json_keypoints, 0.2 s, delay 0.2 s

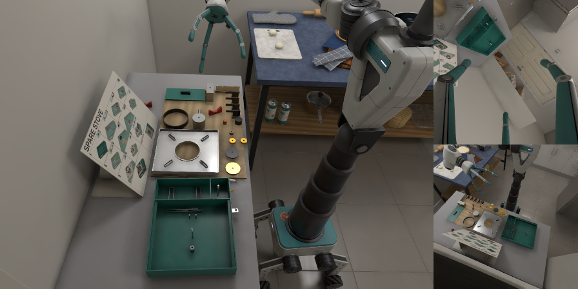R 477 -173 464, 14 90 -42, -33 45 83, 175, tips 0 -96 200, 83 48 200, -83 48 200. Base. Camera 552 634 963, -9 -66 -75, -100 9 4
{"arm": {"points": [460.0, -280.8, 514.9, 508.7, -216.7, 382.9, 444.5, -130.0, 545.2], "thumb": [0.0, -96.2, 199.6], "index": [83.3, 48.0, 199.6], "middle": [-83.3, 48.1, 199.6]}, "base": [0.0, 0.0, 0.000]}

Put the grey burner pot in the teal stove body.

{"arm": {"points": [475.4, -280.4, 489.8, 493.9, -284.1, 336.4, 453.4, -132.2, 451.6], "index": [83.2, 47.9, 199.6], "middle": [-83.2, 47.9, 199.6]}, "base": [0.0, 0.2, 0.000]}
